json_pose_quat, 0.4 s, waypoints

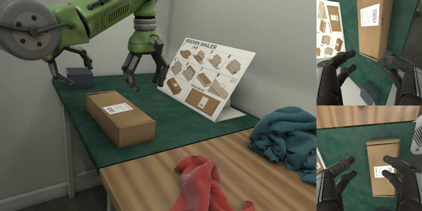R 485 -357 176, 9 -6 -99, -76 64 -11, 60, tips 19 -38 146, 18 38 146, -18 37 147, -18 -38 147. L 489 -113 163, 55 -39 -74, -60 44 -67, 59, tips 18 38 147, 18 -38 146, -18 -38 147, -18 38 147. Base. Camera -110 -603 371, 88 30 -38, 36 -93 9
{"right": {"position": [0.485, -0.357, 0.176], "rotation": [0.028, -0.421, 0.906, -0.046], "gripper": 0.060, "thumb": [0.019, -0.038, 0.146], "index": [0.018, 0.038, 0.146], "middle": [-0.018, 0.037, 0.147], "ring": [-0.018, -0.038, 0.147]}, "left": {"position": [0.489, -0.113, 0.163], "rotation": [0.166, -0.426, 0.831, -0.317], "gripper": 0.059, "thumb": [0.018, 0.038, 0.147], "index": [0.018, -0.038, 0.146], "middle": [-0.018, -0.038, 0.147], "ring": [-0.018, 0.038, 0.147]}, "base": [0.000, 0.000, 0.000]}

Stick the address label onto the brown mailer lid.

{"done": true}
